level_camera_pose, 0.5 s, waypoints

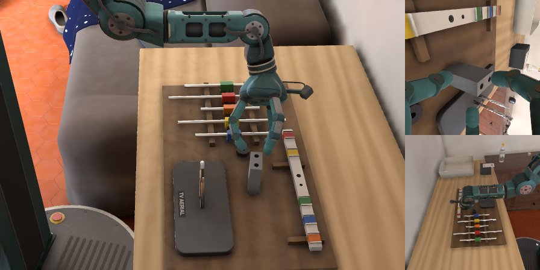R 138 828 872, -7 57 -82, -54 -71 -45, 55, tips 0 -36 153, 31 18 153, -31 18 153. Camera 916, 2 68 73, 100 -2 0
R535707468493557418446429455055t500500500i500500500m500500500

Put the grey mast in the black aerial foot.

R534712462493557418446429455056i501501500m499501500
